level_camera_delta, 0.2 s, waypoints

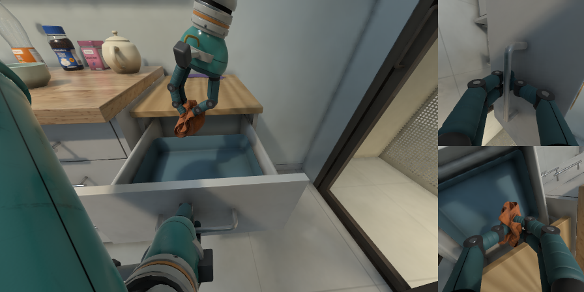R -64 129 311, -33 94 9, -90 -34 27, 1, tips 0 -8 144, 12 10 145, -12 10 146. L -53 276 130, -4 72 70, -5 -70 71, 0, tips 0 0 141, 12 -3 144, -12 -3 144. Base. Camera 353, 0 59 81, 100 0 0

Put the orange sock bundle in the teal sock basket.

R494546500501484500499t500527482i500479489m500477488 L499496499t500479485i500519489m500519489 B500500500
